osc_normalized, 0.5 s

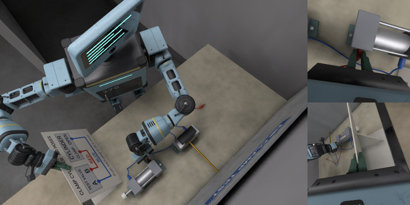R 433 -362 238, 45 58 -68, 29 -82 -50, 3. L 508 6 57, 35 13 -93, 35 -94 0, 14. Base. Camera 690 63 1134, -43 8 -90, 35 93 -8

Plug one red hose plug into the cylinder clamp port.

[0.000, 0.000, 0.000, 0.000, 0.000, 0.000, 0.99, -0.029, -0.006, 0.072, 0.000, 0.000, 0.000, 0.45, -0.002, 0.000, 0.000]
